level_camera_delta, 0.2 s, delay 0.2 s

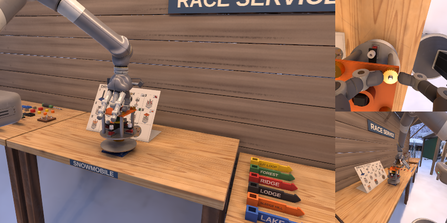R -193 282 952, 0 100 0, -28 0 -96, 23, tips 0 -25 158, 30 125 157, 0 21 160, -30 125 157. Base. Camera 496, 1 27 96, 100 -5 0

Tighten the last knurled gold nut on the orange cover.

R500500500500500500481t500511494i500493506m500482490r500493506 B500500500
